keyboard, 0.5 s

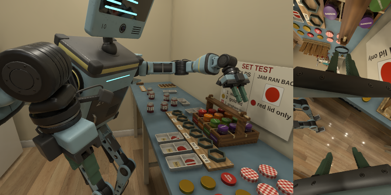R -127 235 246, 11 98 16, 82 0 -58, 55. L 430 234 654, 11 74 -67, 99 0 17, 20. Base. Camera 460, 0 32 95, 100 1 0

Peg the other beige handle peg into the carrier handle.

L> a1 r9 w5 i18 j3
